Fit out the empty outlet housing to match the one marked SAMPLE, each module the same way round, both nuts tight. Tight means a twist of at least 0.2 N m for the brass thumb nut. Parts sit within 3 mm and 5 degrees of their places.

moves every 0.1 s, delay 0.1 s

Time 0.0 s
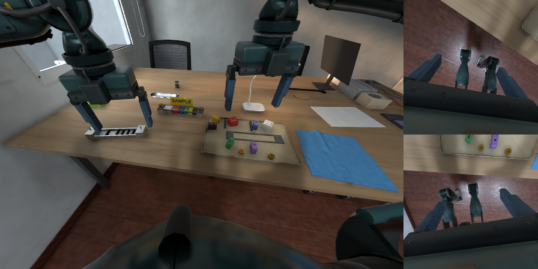C544 R530547319501600500599499514110e600504292 L454556312500600500599499513110e390512272 E492543

hold
B502499496
B506497487
B512494474
B518490460
B524486448
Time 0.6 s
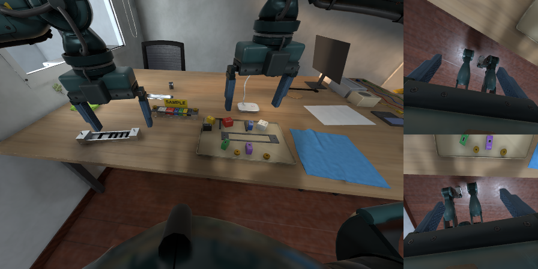C544 R530547319501600500599499514110e598504293 L454556312501600501599499513110e389512269 E492543

B529484438
B532482430
B534480425
B535479422
B536479420
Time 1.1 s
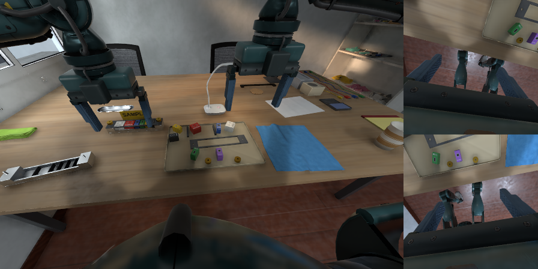C544 R530547319501600500599499514110e597505293 L454556312501600500599499513110e388512267 E492543

B535480423
B532481428
B529482434
B526485443
B521488453
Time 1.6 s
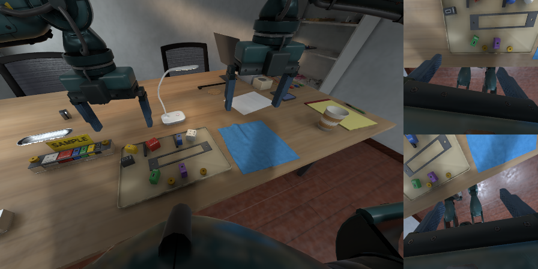C544 R530547319500600500599500514110e597504292 L454556311500600500599500513110e388512268 E492543

B516492466
B509495479
hold
hold
hold
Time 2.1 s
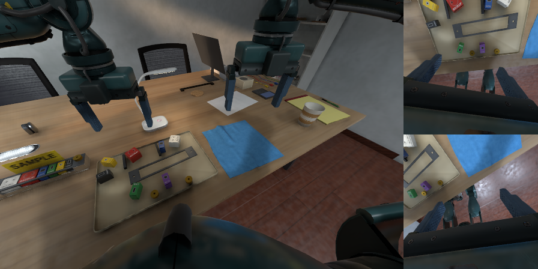C544 R530547319500600500599500514110e600504292 L454556311500600500599500513110e390512272 E492543

hold
hold
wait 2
E504500
E524498
E555495
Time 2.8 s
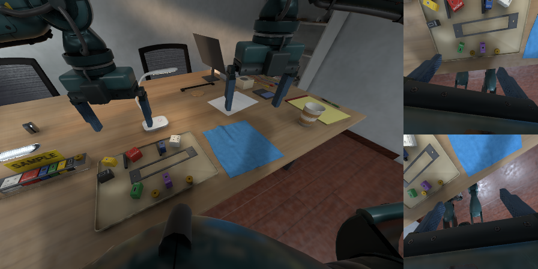C544 R531547319501600500599499514110e600504292 L454556312500600500599499513110e390512272 E492543

E586492
E603491
E600491
E576494
hold
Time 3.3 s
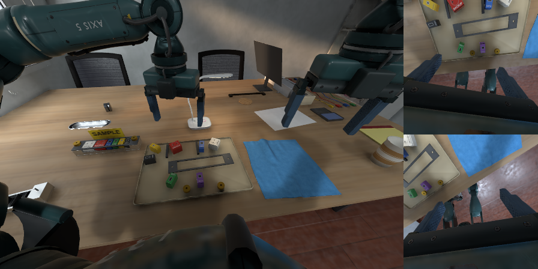C542 R564547300500600499597499475110e617505248 L490557323501600500597499474110e416513311 E515541

hold
hold
hold
hold
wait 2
R508504494500502500500 L508508506500493500460
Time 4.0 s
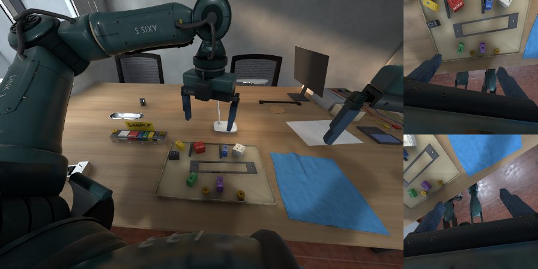C541 R574548289500600499592499460110e619506230 L505557323501600500591499459110e430513323 E524540

R519508487500505500500 L515517513500483500460
R533514479500514500500 L520522517500467500460
R542518473500523500500 L520522517501454500460
R547520468500529500500e517525452 L521522517501446500500e521498503
R549520467500532500500e514528450 L521522516501445500500e522497502
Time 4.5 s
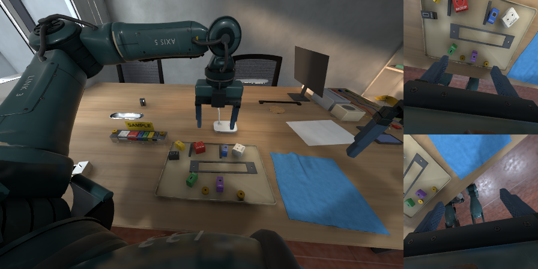C541 R586553281500600500583500444110e626512219 L512565329500600500600500501081e437515325 E524540

R550521467500533500500e510532451 L520521516500445500500e522499502
R550521467500532500500e506535454 L520522517500445499500e522501502
R549521467500530500500e502535457 L520522517501445499500
R545519469499527500500 L520521517501446500500
R536515475499519500500 L520521516501446500500
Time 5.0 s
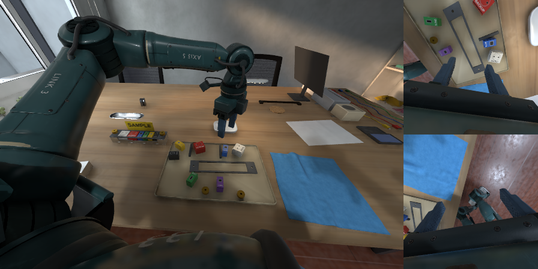C541 R612563265500600501539501408110e630529194 L523577338500600500554500584059e449514326 E524540

R526511483500510499500 L520522517501445500500
R514506492500503499500 L519522517501445499500
L519521516501446499500
L520523517501445499500
L522525517501450500500e530512497
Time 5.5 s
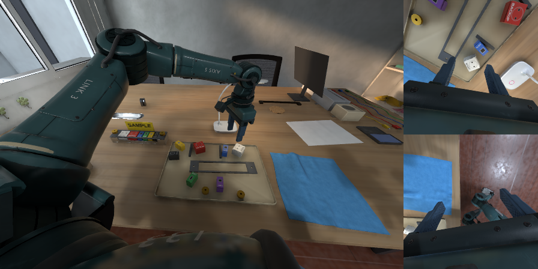C541 R623569257500600500522500402110e629537185 L533588346500600500460500592059e462518327 E524540

L521529517500465500500e530517497
L519531516500481499500
R500500500 L512527511501493499500
L506519505
L502509501
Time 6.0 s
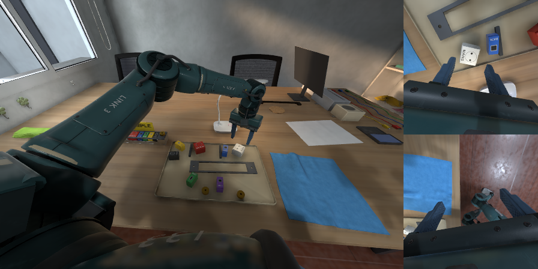C541 R623569257500600500522500402110e629537185 L543603354500600499418500557059e476528326 E524540

hold
L500500500500500500500
hold
hold
L500508498
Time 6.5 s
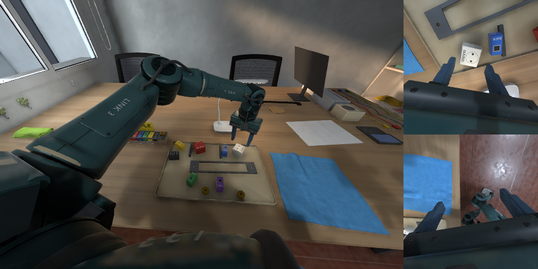C541 R623569257500600500522500402110e629537185 L543605354500600500418500557059e477529326 E524540

L500517497
L500522498
L500520499
L500518500
L500516500500500500460
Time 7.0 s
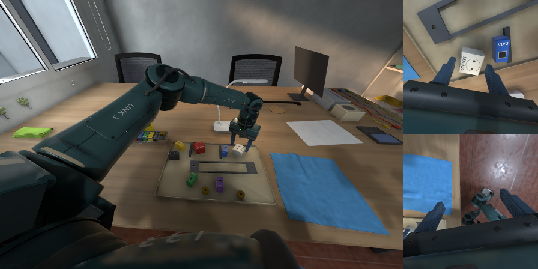C541 R623569257500600500522500402110e629537185 L543614353500600500418500558059e477533326 E524540

L500509500500500500460
L500503500500500500460
L500500500500500500460
L500500500500500500490
L500500500500500500490
L500500500500500500490
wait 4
L500488500
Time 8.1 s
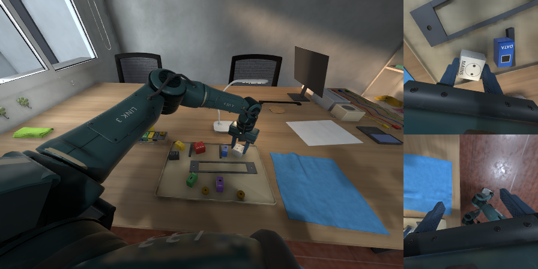C541 R623569257500600500522500402110e629537185 L543617353500600500418500558044e478536326 E524540

L499474499
L491458498
L479454496
L459464494500502500500
L443480490499504500500e442472503
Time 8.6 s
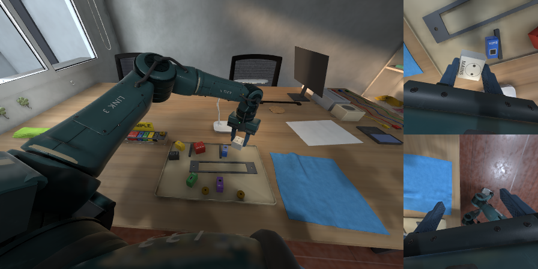C541 R623569257500600500522500402110e629537185 L539603353500600500418500558044e472526327 E524540

L434492489499506500500
L432497488499507501500
L432500488499508501500
L431501488499509501500e432505490
L431501488499509501500e430513485
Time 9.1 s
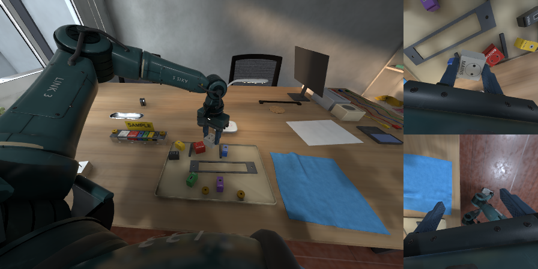C541 R623568257500600500522500402110e629537185 L507596347501600500425500566044e439516326 E524540

L431501488499509501500e431517479
L431501488499509501500e431524472
L431501488500509500500
L431502488500509500500e438533458
L432501488499509501500e446535454
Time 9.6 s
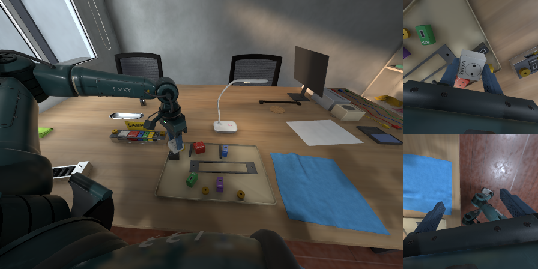C541 R623568257500600500522500402110e629537185 L472596341501600500436500577044e403526313 E524540

L431501488499509501500e453536449
L431501488499509501500
L432502488499509501500
L432502488499509501500
L432501488499509500500
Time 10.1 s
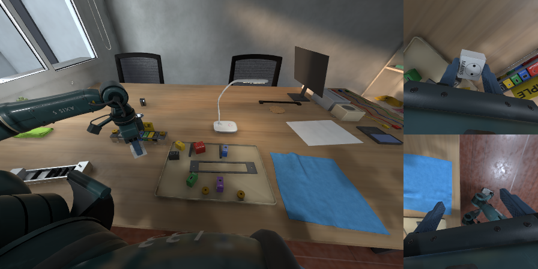C541 R623568257500600500522500402110e629537185 L437596336501600500449500586044e380546287 E524540

L431501488500509500500
L432502488500509501500e492513453
L430502487499509501500e494499459
L431501488499509501500e495489464
L431500489500509501500e497488469
